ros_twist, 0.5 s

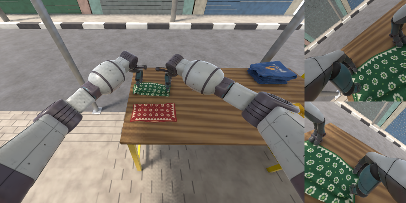R 888 -114 825, -14 2 -99, 98 -11 -14, 40, tips 21 28 153, 30 89 154, 6 88 154. L 929 103 825, -13 2 -99, -98 15 13, 40, tips 21 -28 153, 30 -89 155, 6 -89 154. Base. Head 0 48. Camera 205 0 1414, 67 0 -74, 0 -100 0

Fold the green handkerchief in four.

right_twist: {linear: {x: -0.013, y: 0.011, z: 0.001}, angular: {x: 0.00, y: 0.00, z: 0.00}}
right_gripper: {position: 0.041}
right_thumb: {thumb_x: 0.000, thumb_y: 0.000, thumb_z: 0.000}
right_index: {index_x: 0.000, index_y: 0.000, index_z: 0.000}
right_middle: {middle_x: 0.000, middle_y: 0.000, middle_z: 0.000}
left_twist: {linear: {x: -0.019, y: 0.011, z: 0.001}, angular: {x: 0.01, y: 0.00, z: 0.02}}
left_gripper: {position: 0.041}
left_thumb: {thumb_x: 0.000, thumb_y: 0.000, thumb_z: 0.000}
left_index: {index_x: 0.001, index_y: -0.002, index_z: 0.000}
left_middle: {middle_x: 0.000, middle_y: 0.000, middle_z: 0.000}
cmd_vel: {linear: {x: 0.000, y: 0.000}, angular: {z: 0.000}}
head: {pan: 0.00, tilt: 0.00}
